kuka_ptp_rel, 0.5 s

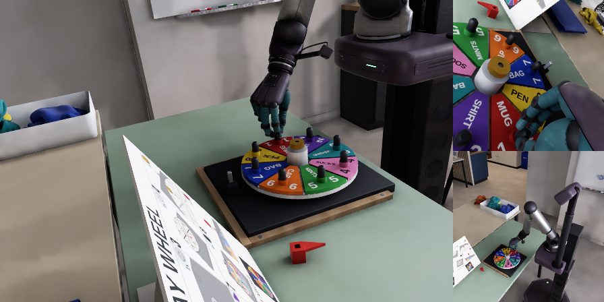R joints -28 37 -29 135 124 40 -147, 412 82 82, 0 0 -100, 82 57 0, 6, tips 15 35 124, 24 56 125, 6 57 125, -10 43 56, -22 42 51. Torso joints 719. Base. Camera 758 813 448, -25 -86 -45, -93 34 -12

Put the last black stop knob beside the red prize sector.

PTP_REL {A1 0.19, A2 -0.05, A3 0.11, A4 -0.64, A5 -0.69, A6 -0.41, A7 0.75}
GRIP(0.0)
